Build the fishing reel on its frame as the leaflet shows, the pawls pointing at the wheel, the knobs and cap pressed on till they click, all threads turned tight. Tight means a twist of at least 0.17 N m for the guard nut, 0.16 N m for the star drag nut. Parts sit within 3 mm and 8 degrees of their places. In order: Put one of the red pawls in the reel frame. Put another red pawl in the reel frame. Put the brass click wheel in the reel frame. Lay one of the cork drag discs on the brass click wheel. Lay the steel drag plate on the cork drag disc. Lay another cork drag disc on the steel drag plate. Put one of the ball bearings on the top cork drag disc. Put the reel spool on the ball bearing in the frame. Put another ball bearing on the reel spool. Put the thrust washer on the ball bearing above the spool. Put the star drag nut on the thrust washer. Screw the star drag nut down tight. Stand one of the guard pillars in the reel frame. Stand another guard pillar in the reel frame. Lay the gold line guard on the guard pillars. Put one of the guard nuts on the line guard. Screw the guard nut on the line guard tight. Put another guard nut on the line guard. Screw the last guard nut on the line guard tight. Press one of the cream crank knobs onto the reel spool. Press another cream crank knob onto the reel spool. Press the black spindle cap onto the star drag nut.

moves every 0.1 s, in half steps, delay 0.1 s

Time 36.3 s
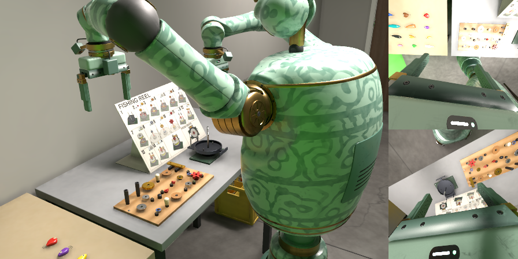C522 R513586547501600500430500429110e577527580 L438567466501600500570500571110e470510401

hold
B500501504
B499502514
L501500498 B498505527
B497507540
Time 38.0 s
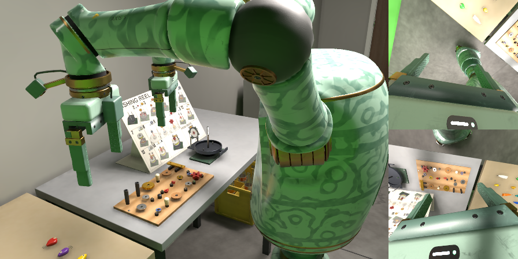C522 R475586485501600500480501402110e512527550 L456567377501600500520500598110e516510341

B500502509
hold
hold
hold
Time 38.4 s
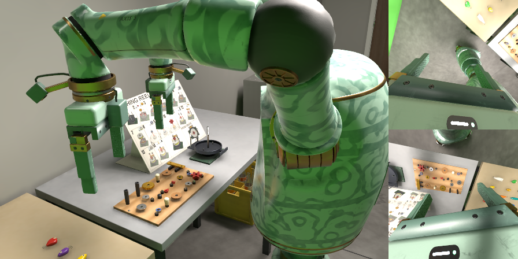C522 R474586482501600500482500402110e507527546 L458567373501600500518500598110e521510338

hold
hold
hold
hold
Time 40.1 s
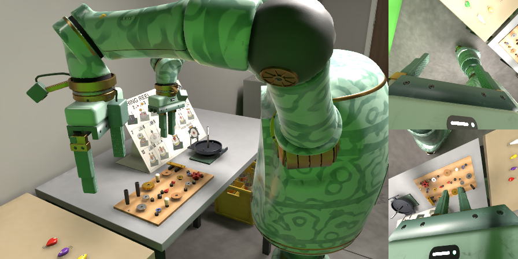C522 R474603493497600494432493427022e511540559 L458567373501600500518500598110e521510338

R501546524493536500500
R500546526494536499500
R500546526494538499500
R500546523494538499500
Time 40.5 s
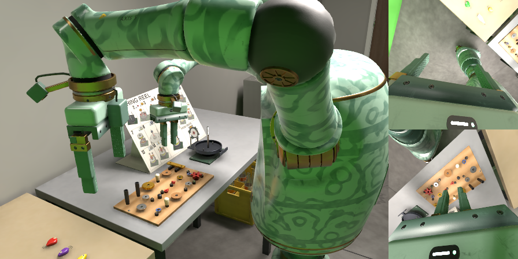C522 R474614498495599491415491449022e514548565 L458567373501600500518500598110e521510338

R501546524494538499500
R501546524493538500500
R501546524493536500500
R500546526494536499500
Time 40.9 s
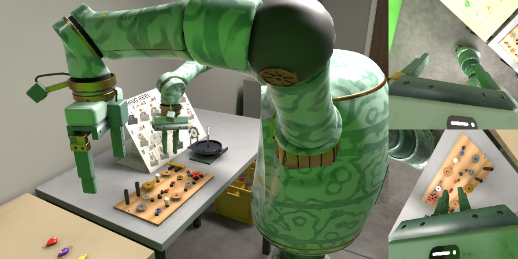C522 R474624503493599488404490475022e517555569 L458567373501600500518500598110e521510338

R500546526492538498500
R500546523492538498500
R501546524492538498500
R500546526492536498500
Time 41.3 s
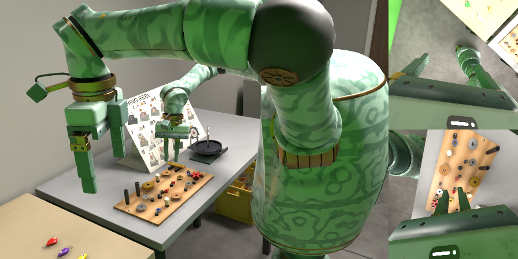C522 R473634508491598484400491503022e522563573 L458567373501600500518500598110e521510338

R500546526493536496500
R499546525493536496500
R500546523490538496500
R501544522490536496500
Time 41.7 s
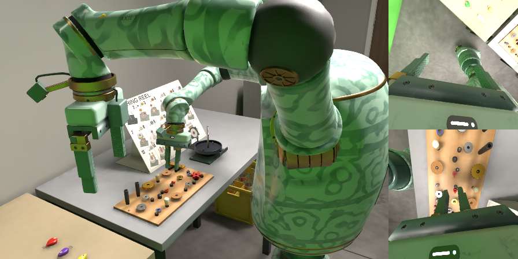C522 R473644514489598482405495530022e526569576 L458567373501600500518500598110e521510338

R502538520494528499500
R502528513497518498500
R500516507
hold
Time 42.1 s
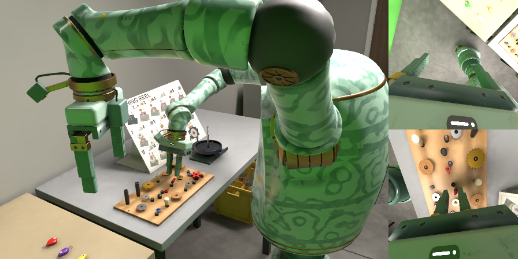C522 R473652517487597479413499549022e529574577 L458567373501600500518500598110e521510338

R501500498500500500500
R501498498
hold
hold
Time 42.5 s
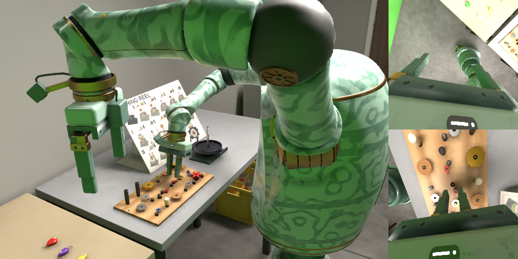C522 R473653518487597479414500550022e529575577 L458567373501600500518500598110e521510338

hold
R501500503506492499500
R501502506514484497500
R501504506519478493500
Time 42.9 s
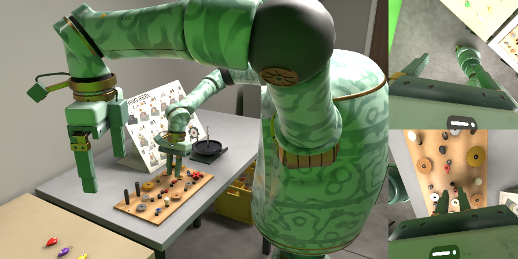C522 R473653518489598482412499547022e529575577 L458567373501600500518500598110e521510338

R501506506521474492500
R500508507522470490500
R500510507521472489500
R500520504514482492500
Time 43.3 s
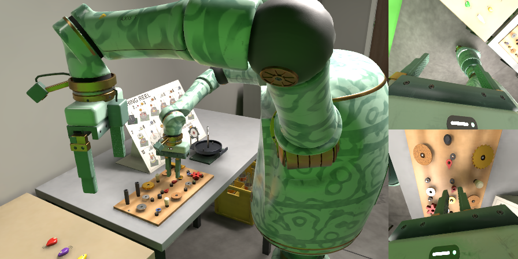C522 R473654520497600495404499529022e522572572 L458567373501600500518500598110e521510338

R502532501
R502530501501498498500
R502520501
R500508500
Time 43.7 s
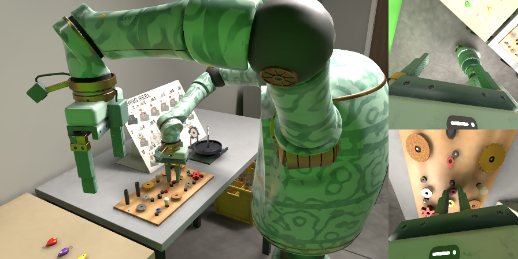C522 R474660520501600500403501523022e518574569 L458567373501600500518500598110e521510338

hold
hold
R500500500500500500486
hold
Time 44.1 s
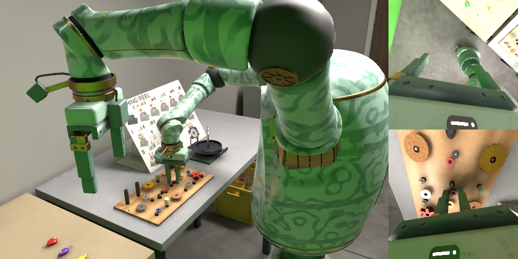C522 R473661520500600499403501523019e517574569 L458567373501600500518500598110e521510338

hold
hold
R502500501500500500495
hold
hold
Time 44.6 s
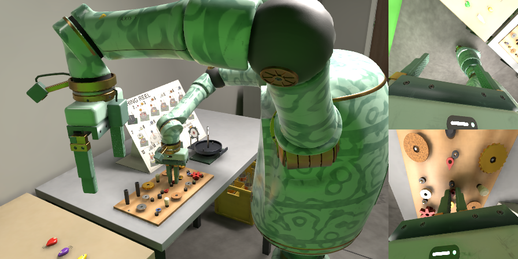C522 R473661520501600499403501523012e517574569 L458567373501600500518500598110e521510338

hold
R501484498
R502468501500502500500e501476506
R504458505500512500500
R508456510500522500500
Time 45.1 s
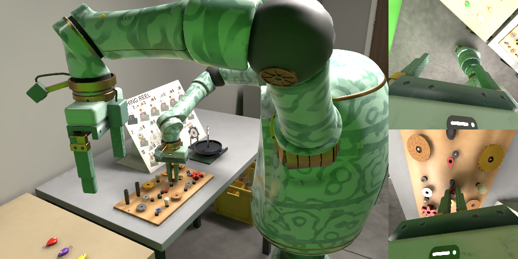C522 R474658520500600500403500523012e518572569 L458567373501600500518500598110e521510338

R509468515500530500500
R510482518500536500500
R512494519500538500500
R512496519500538500500
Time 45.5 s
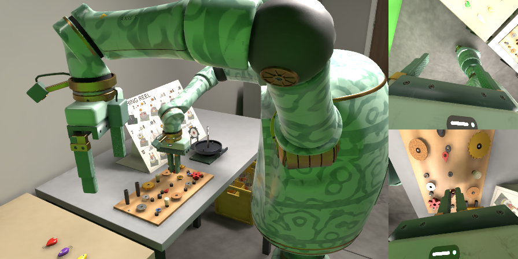C522 R475651523500600499410500543012e521569573 L458567373501600500518500598110e521510338

R512496519500538500500
R512496519500536500500
R514498520500536500500
R512498519500538500500
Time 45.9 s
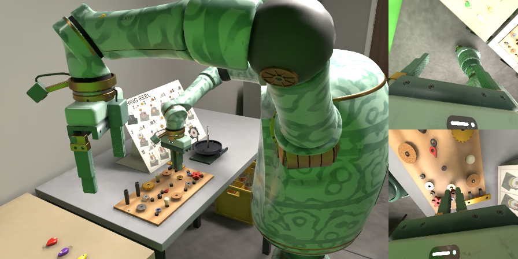C522 R478650527500600499425500566012e526570576 L458567373501600500518500598110e521510338

R512498519500538500500
R512498519501536498500
R512498519501536498500
R512498519502538501500
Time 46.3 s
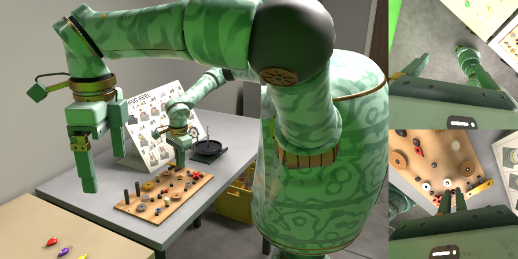C522 R480650531500600500446500584012e530570578 L458567373501600500518500598110e521510338

R512498519502538501500
R512496519500538500500
R511496521500538500500
R512498519500536500500
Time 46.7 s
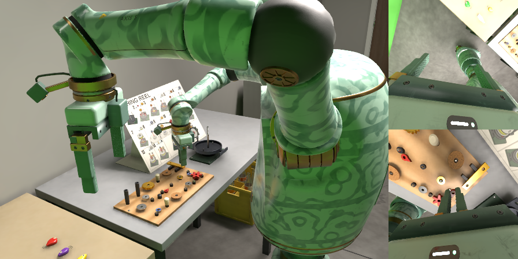C522 R482650535500600500471500596012e534571580 L458567373501600500518500598110e521510338

R512498519500536500500
R512498519500538500500
R512496519500538500500
R512496519500536500500
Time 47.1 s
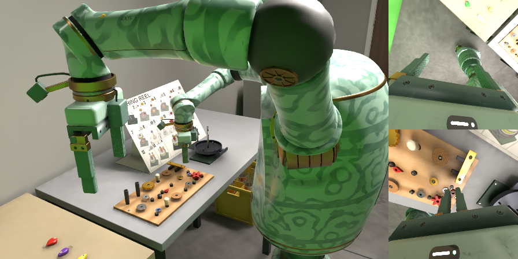C522 R485649539500600500498500600012e539572582 L458567373501600500518500598110e521510338

R512498519500536500500
R512498519500538500500
R512496519500538500500
R514496520500538500500
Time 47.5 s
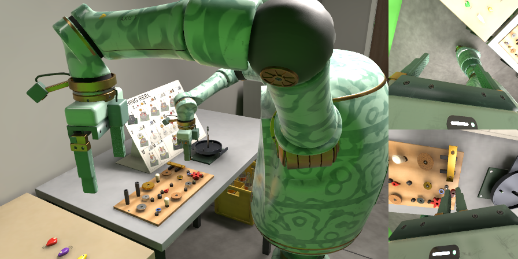C522 R487649543500600500526500597012e543572584 L458567373501600500518500598110e521510338

R512498519500536500500
R512498519500536500500
R512498519500538500500
R512498519500538500500
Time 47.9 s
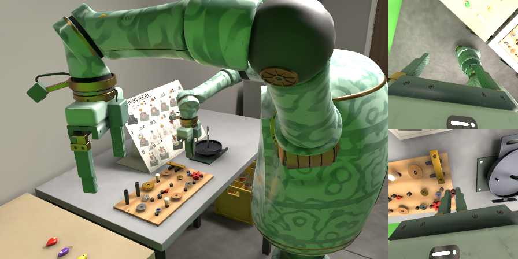C522 R489648547500600500551500586012e548572585 L458567373501600500518500598110e521510338

R512498519500538500500e514490504
R512496519500538500500e520492505
R512496519500536500500e518496504
R512498519500536500500
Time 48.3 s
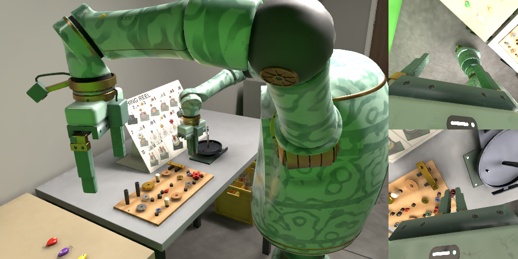C522 R492648551500600500573500568012e552570586 L458567373501600500518500598110e521510338

R512498519502538501500
R512496519500538500500
R512496519500536500500
R512498519500536500500
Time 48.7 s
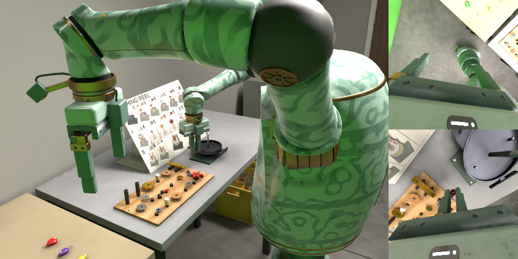C522 R494647556500600500589500546012e556570587 L458567373501600500518500598110e521510338

R512498519500538500500
R512496519500538500500
R512496519500538500500
R512498519500538500500
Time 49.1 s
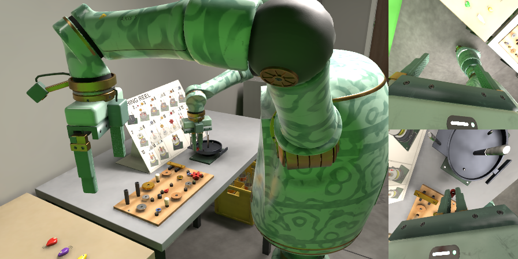C522 R496647560500600500598500520012e560569587 L458567373501600500518500598110e521510338

R512498519500536500500
R511498521500536500500
R512496519500536500500
R512496519500538500500
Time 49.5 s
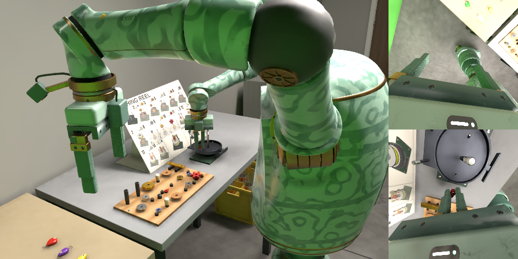C522 R499647564500600500600500493012e564569588 L458567373501600500518500598110e521510338

R512498519500538500500
R512498519500538500500
R512496519500538500500
R512498519500536500500
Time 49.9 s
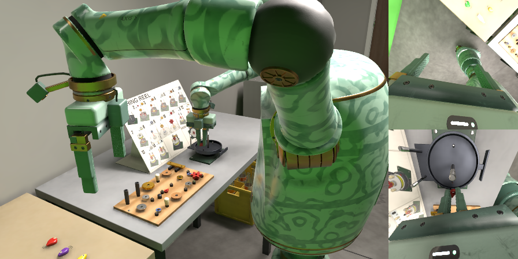C522 R501646568500600500594500465012e567568588 L458567373501600500518500598110e521510338

R511502513500528500500
R508506510500520500500
R503504507500510500500
R501500503500504500500
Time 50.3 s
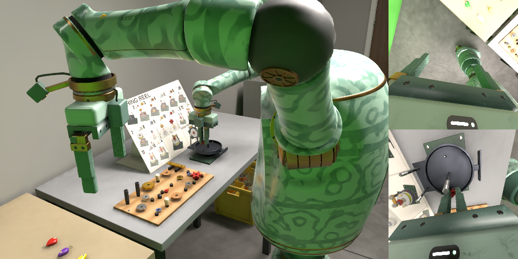C522 R503647571500600500584500446012e570567588 L458567373501600500518500598110e521510338

hold
hold
hold
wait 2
R500482500
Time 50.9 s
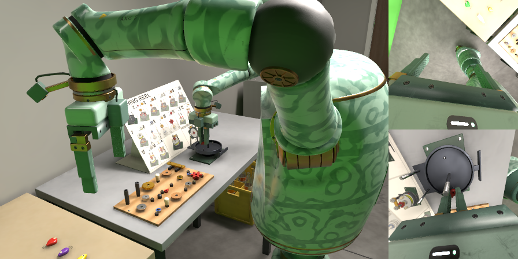C522 R503647571500600500583499444012e570567588 L458567373501600500518500598110e521510338

R501458498
R501428498
R503408502
R514412520500492500500
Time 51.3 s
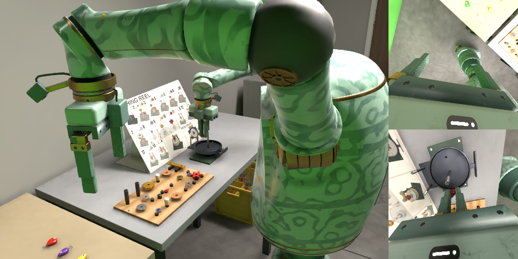C522 R503636571500600500583500444012e572565588 L458567373501600500518500598110e521510338

R529434541500484500500
R541480563499478497500
R550522575499472497500
R553546582500470500500e547496492
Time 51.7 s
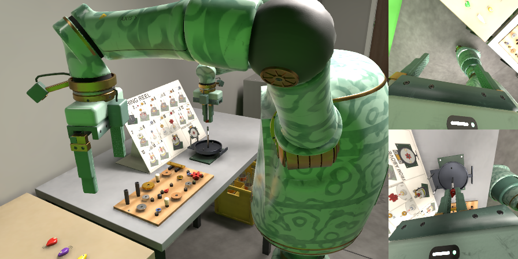C522 R510626581501600499590499455012e580562587 L458567373501600500518500598110e521510338

R553550582502470501500e540498492
R552552579502470501500e530498493
R549558572503472499500
R538574556501480498500
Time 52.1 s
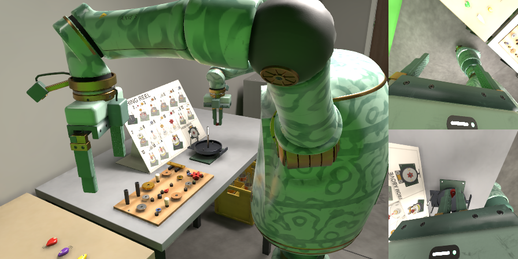C522 R521637598500600499597499476012e588561585 L458566373501600500518500598110e521510338

R524588538500486500500
R512586519
R504576505502498501500
R500556500
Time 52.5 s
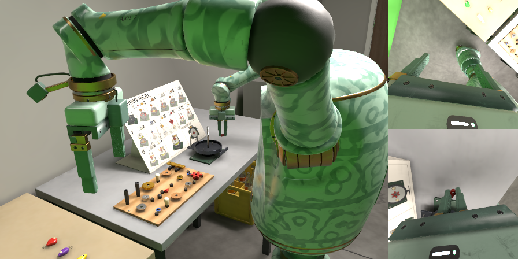C522 R525655605501600499599499485012e585563586 L458567373501600500518500598110e521510338

R498540499
R501526498
R501516498
hold
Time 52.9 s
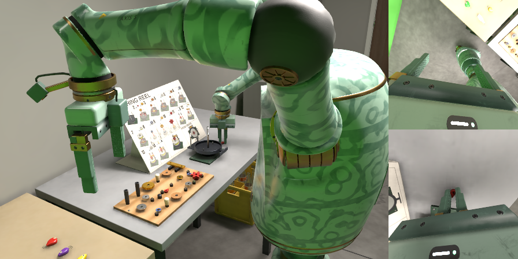C522 R525663605501600500599499485012e581565587 L458567373501600500518500598110e521510338

R500502500500500500526
hold
hold
hold
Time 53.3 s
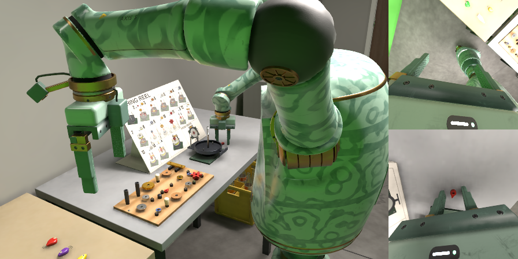C522 R525664605501600500599499485038e580565587 L458567373501600500518500598110e521510338

R500498500500492500500
R500498500500456500500
R501498498500418500500
R501498498500400500500
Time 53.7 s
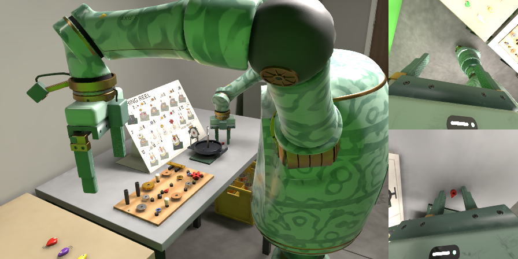C522 R525664605501600500600499506038e580565587 L458567373501600500518500598110e521510338

R500498500500396500500
R500498500500394500500
R500498500502394501500
R500498500502394501500
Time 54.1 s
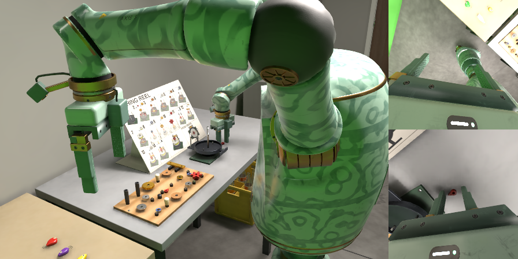C522 R525663605500600500568500573038e580565587 L458567373501600500518500598110e521510338

R502498501501394498500
R502496501501396498500
R500498500500396500500
R500498500500394500500
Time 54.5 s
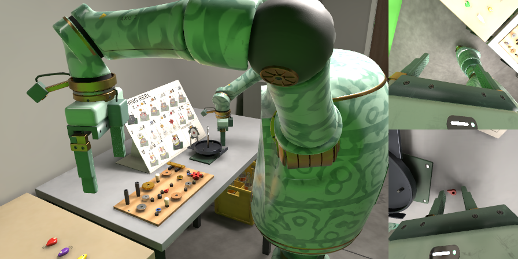C522 R525663605500600501498499600038e580564587 L458567373501600500518500598110e521510338

R500498500500394500500
R500498500500394500500e506504499 Le499500502
R500498500500402500500
R500498500500438500500
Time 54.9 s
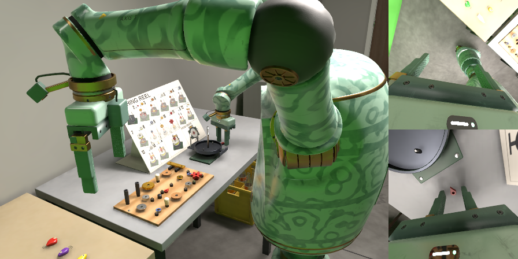C522 R525663605499600500429499570038e581564587 L458567373501600500518500598110e521510338

hold
R500498500500496500500
hold
hold
hold
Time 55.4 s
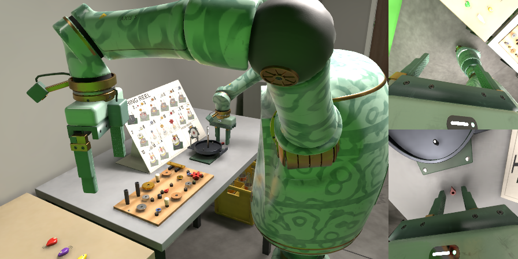C522 R525663605499600500417499555038e581564587 L458567373501600500518500598110e521510338

R502502501499504497486
R502506501498506496470
hold
hold
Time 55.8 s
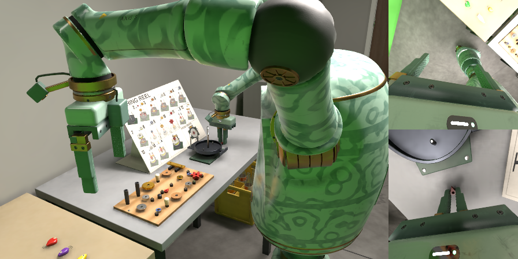C522 R525663605501600499418501558013e580565587 L458567373501600500518500598110e521510338

R503504499
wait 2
R503490499
R501474498
R495446492
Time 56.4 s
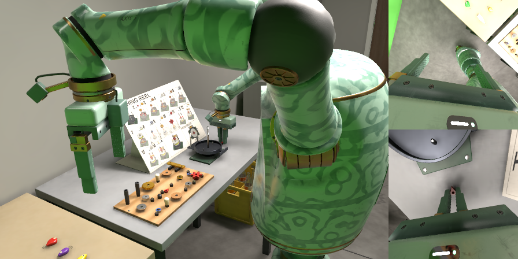C522 R525662605501600499418501558013e581565587 L458567373501600500518500598110e521510338

R488428481
R472438454500498500500
R455460432500496500500
R449480426500496500500
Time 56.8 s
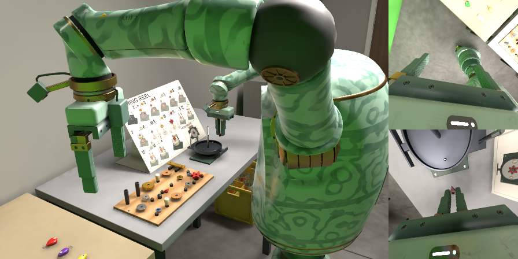C522 R521649599501600500418501557013e585562586 L458566373501600500518500598110e521510338

R455492435
R470500453498498499500
R483504473
R493504489
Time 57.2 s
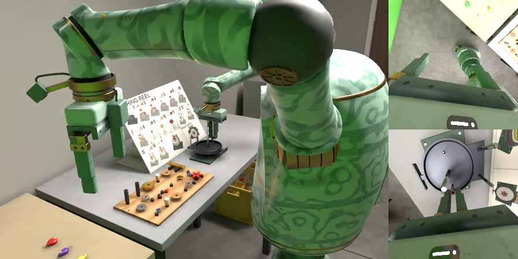C522 R513648587501600499417502555013e579563587 L458567373501600500518500598110e521510338

hold
hold
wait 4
R502506501502504501500
R503512502502508501500
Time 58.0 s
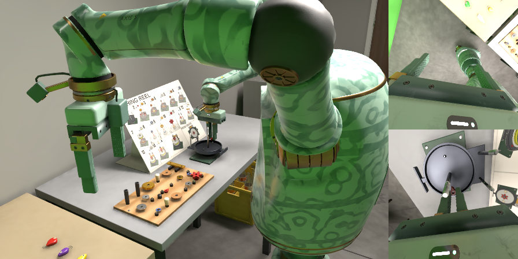C522 R512648586501600499417502555013e578564587 L458567373501600500518500598110e521510338

R503514502
R502512501
R500510500
R500508500
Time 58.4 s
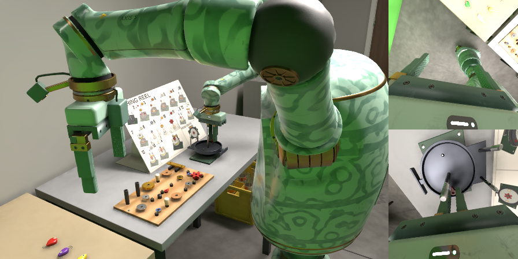C522 R513651587501600500419501558013e578564587 L458567373501600500518500598110e521510338

hold
hold
hold
R500504500
R500508500
